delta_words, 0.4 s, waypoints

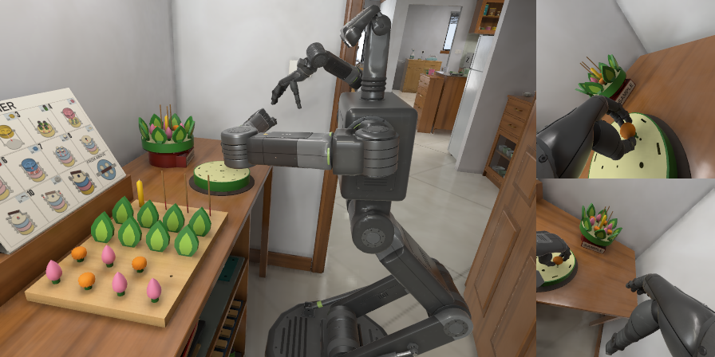R 88 264 1368, 0 100 0, -87 0 49, 96, tips 15 -12 123, 21 106 124, 4 106 125, -13 107 122, -28 104 102. L -116 445 1221, -19 97 14, 77 24 -60, 22, tips 15 -27 124, 24 -65 125, 6 -65 125, -10 -43 56, -22 -42 51. Base. Camera 536, 2 40 92, 100 -5 0

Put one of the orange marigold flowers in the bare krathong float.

R right 0 tipaway 0 L right 1 down 11 close 15t501487497i499506499m500507498r500500500l500500501 B500500500
